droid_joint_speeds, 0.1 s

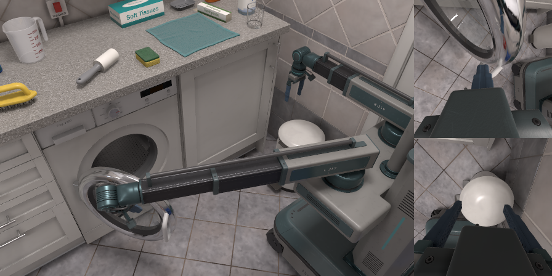R joints 0 70 70 0 -90 0, 590 -170 577, 0 0 -100, 0 -100 0, 80. L joints 67 196 196 23 -107 -63, 414 803 605, 23 -41 -88, -4 -91 41, 0. Torso joints 326. Camera -313 1010 1651, 59 -41 -69, -58 -81 -1

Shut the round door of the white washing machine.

[0.00, 0.000, 0.000, 0.00, 0.00, 0.00, 0.00, 0.01, 0.001, 0.001, 0.05, -0.04, 0.00, 1.00, -0.063]
